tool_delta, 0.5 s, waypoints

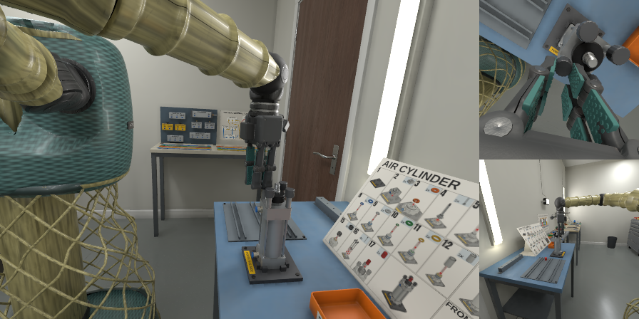R 54 156 490, 0 100 0, 41 0 -91, 20. Base. Camera 376, 1 22 97, 100 -6 0

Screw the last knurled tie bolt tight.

R507485501499500613492 B500500500
